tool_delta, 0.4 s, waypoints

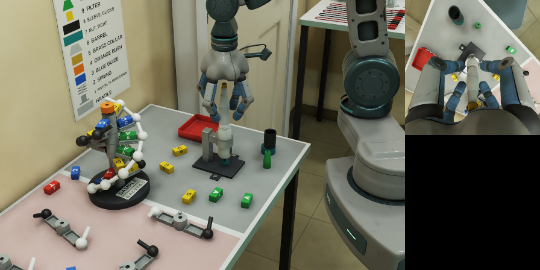R 37 558 1035, 0 100 0, -60 0 -80, 50, tips 0 -34 157, 34 0 157, 0 34 157, -34 0 157. Base. Camera 727, -2 52 86, 100 3 0

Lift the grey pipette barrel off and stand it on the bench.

R500500500500500500487t500506500i492500500m500492500r508500500 B500500500
